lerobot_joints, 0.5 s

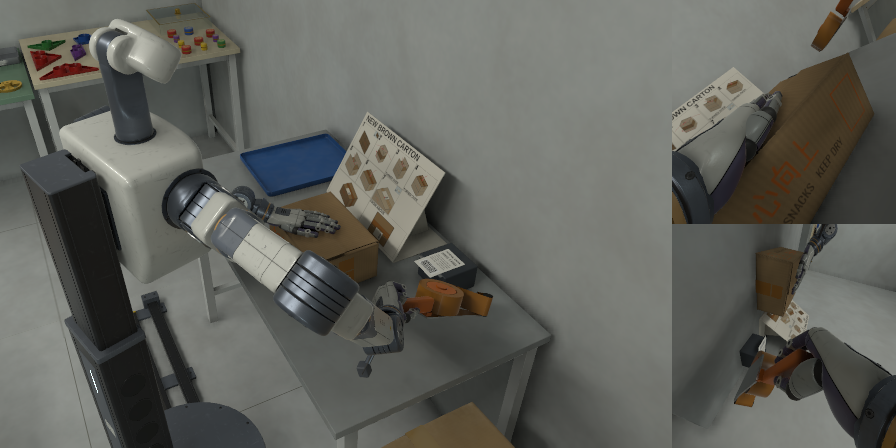R joints 36 107 -89 116 49 33 -53, 394 -443 191, 87 -13 -47, 15 99 2, 15, tips 12 30 124, 24 59 125, 8 62 126, -10 43 56, -22 42 51. L joints 8 24 -38 106 40 -34 -15, 475 -3 67, 26 -37 -89, -59 67 -45, 28, tips 51 -105 74, 27 -143 97, 5 -153 102, -17 -145 98, -40 -123 85. Torso joints 744. Base. Camera -411 -1052 1154, 56 58 -59, 73 -69 0
{"right_j1.pos": 36.5, "right_j2.pos": 106.6, "right_j3.pos": -89.3, "right_j4.pos": 116.2, "right_j5.pos": 49.1, "right_j6.pos": 33.0, "right_j7.pos": -52.9, "right_grip.pos": 16, "right_thumb_x.pos": 12.4, "right_thumb_y.pos": 30.4, "right_thumb_z.pos": 123.7, "right_index_x.pos": 24.1, "right_index_y.pos": 58.9, "right_index_z.pos": 124.8, "right_middle_x.pos": 7.7, "right_middle_y.pos": 62.4, "right_middle_z.pos": 126.3, "right_ring_x.pos": -10.2, "right_ring_y.pos": 43.1, "right_ring_z.pos": 55.8, "right_little_x.pos": -21.9, "right_little_y.pos": 41.7, "right_little_z.pos": 50.6, "left_j1.pos": 7.8, "left_j2.pos": 24.1, "left_j3.pos": -37.9, "left_j4.pos": 106.1, "left_j5.pos": 40.3, "left_j6.pos": -34.1, "left_j7.pos": -15.5, "left_grip.pos": 29, "left_thumb_x.pos": 50.9, "left_thumb_y.pos": -104.9, "left_thumb_z.pos": 74.3, "left_index_x.pos": 27.2, "left_index_y.pos": -143.2, "left_index_z.pos": 96.9, "left_middle_x.pos": 4.8, "left_middle_y.pos": -153.2, "left_middle_z.pos": 102.1, "left_ring_x.pos": -17.3, "left_ring_y.pos": -145.0, "left_ring_z.pos": 97.8, "left_little_x.pos": -39.8, "left_little_y.pos": -122.6, "left_little_z.pos": 85.3, "t1.pos": 744.0, "forward.pos": 0.0, "left.pos": 0.0, "turn_left.pos": 0.0}

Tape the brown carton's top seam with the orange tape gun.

{"right_j1.pos": 36.2, "right_j2.pos": 108.3, "right_j3.pos": -93.3, "right_j4.pos": 114.9, "right_j5.pos": 52.5, "right_j6.pos": 53.6, "right_j7.pos": -42.5, "right_grip.pos": 0, "right_thumb_x.pos": 22.2, "right_thumb_y.pos": 70.9, "right_thumb_z.pos": 103.8, "right_index_x.pos": 20.1, "right_index_y.pos": 37.9, "right_index_z.pos": 114.8, "right_middle_x.pos": 5.2, "right_middle_y.pos": 40.0, "right_middle_z.pos": 113.5, "right_ring_x.pos": -10.2, "right_ring_y.pos": 43.4, "right_ring_z.pos": 55.4, "right_little_x.pos": -21.2, "right_little_y.pos": 40.9, "right_little_z.pos": 51.2, "left_j1.pos": 8.4, "left_j2.pos": 23.7, "left_j3.pos": -38.5, "left_j4.pos": 104.5, "left_j5.pos": 40.2, "left_j6.pos": -36.8, "left_j7.pos": -14.9, "left_grip.pos": 26, "left_thumb_x.pos": 51.3, "left_thumb_y.pos": -104.3, "left_thumb_z.pos": 74.4, "left_index_x.pos": 27.5, "left_index_y.pos": -141.6, "left_index_z.pos": 98.7, "left_middle_x.pos": 4.7, "left_middle_y.pos": -147.1, "left_middle_z.pos": 108.6, "left_ring_x.pos": -16.5, "left_ring_y.pos": -134.1, "left_ring_z.pos": 107.6, "left_little_x.pos": -39.9, "left_little_y.pos": -120.1, "left_little_z.pos": 88.3, "t1.pos": 743.4, "forward.pos": 0.0, "left.pos": 0.1, "turn_left.pos": 0.0}
